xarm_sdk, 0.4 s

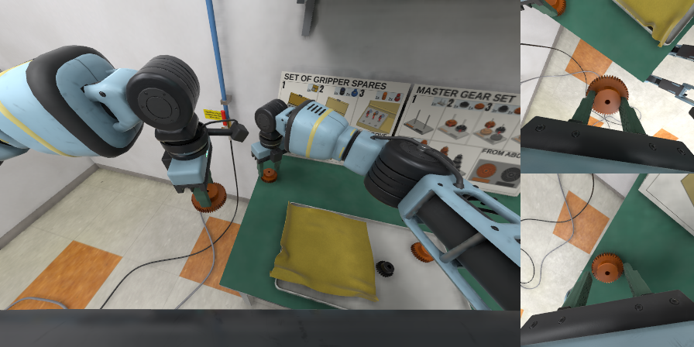R 608 -30 860, 0 0 -100, 50 -87 0, 57. L 408 115 1007, -1 0 -100, -100 -10 1, 43. Base. Head 0 49. Camera 191 0 1312, 66 0 -75, 0 -100 0
right.set_servo_cartesian([608.0, -30.4, 859.6, -179.9, 0.1, 29.9])
right.set_gripper_position(440)
left.set_servo_cartesian([407.8, 115.3, 1006.5, 179.4, -0.1, -84.5])
left.set_gripper_position(329)
base.move(0.0, 0.0, 0.0)
head.move(0.1, 48.6)

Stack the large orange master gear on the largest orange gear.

right.set_servo_cartesian([607.4, -30.0, 848.7, -179.9, 0.0, 29.9])
left.set_servo_cartesian([407.7, 115.4, 1006.8, 179.3, -0.1, -84.5])
left.set_gripper_position(254)
base.move(0.1, 0.0, 0.0)
head.move(0.0, 48.6)
